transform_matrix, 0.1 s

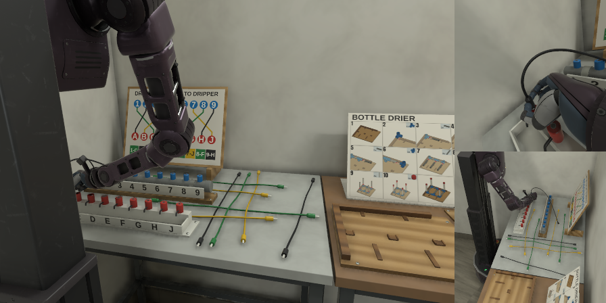R 276 257 74, -45 77 -46, 85 53 6, 2, tips 16 29 90, 16 49 91, 5 38 52, -8 36 47, -18 35 43. Base. Camera -416 -448 420, 93 24 -27, 24 -97 -1
matrix: -0.288 0.847 -0.446 0.276 0.360 0.528 0.769 0.257 0.888 0.061 -0.457 0.074; gripper: 0.002; thumb: 0.016 0.029 0.090; index: 0.016 0.049 0.091; middle: 0.005 0.038 0.052; ring: -0.008 0.036 0.047; little: -0.018 0.035 0.043
base: 0.000 0.000 0.000

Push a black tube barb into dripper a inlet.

matrix: -0.287 0.847 -0.447 0.275 0.364 0.528 0.767 0.256 0.886 0.058 -0.460 0.072; gripper: 0.000; thumb: 0.016 0.040 0.084; index: 0.018 0.037 0.083
